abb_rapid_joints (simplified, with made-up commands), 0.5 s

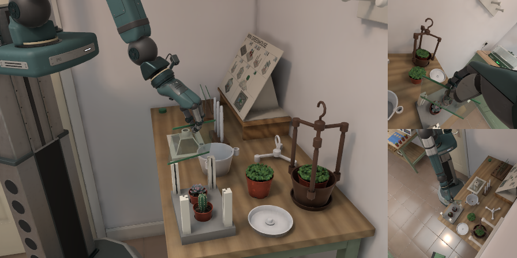R joints 7 43 118 -20 21, 596 -39 260, 9 21 -97, 92 -40 0, 0, tips 15 39 124, 24 53 125, 6 53 126. Torso joints 916. Base. Camera 940 -798 652, -37 82 -43, 92 39 -5
MoveAbsJ [7.0,43.0,117.8,-19.9,21.1], v10, fine, tool0;
g_MoveTo 0.0;
Set_thumb [15.2,39.4,123.8];
Set_index [23.7,53.3,125.1];
Set_middle [6.4,52.6,126.1];
Set_torso [916.5];
Set_base [0.0,0.0,0.0];

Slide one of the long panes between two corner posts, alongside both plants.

MoveAbsJ [6.5,44.5,118.3,-25.5,16.7], v50, fine, tool0;
Set_thumb [15.9,49.2,120.2];
Set_index [22.6,48.5,122.9];
Set_middle [5.9,47.6,123.8];
Set_base [0.1,0.0,0.0];
